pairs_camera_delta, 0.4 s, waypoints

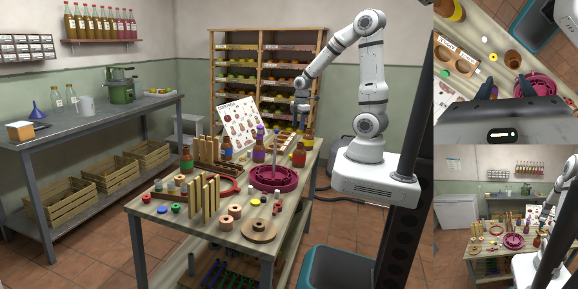R 424 -97 1458, 0 93 36, 29 34 -89, 56. Base. Camera 647, 0 -93 -35

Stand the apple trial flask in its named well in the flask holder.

position x=+16 y=+62 z=+0 rotation rx=-0.2 ry=-15.8 rz=-6.0 | base forward=+0 left=+0 turn_left=+0.0
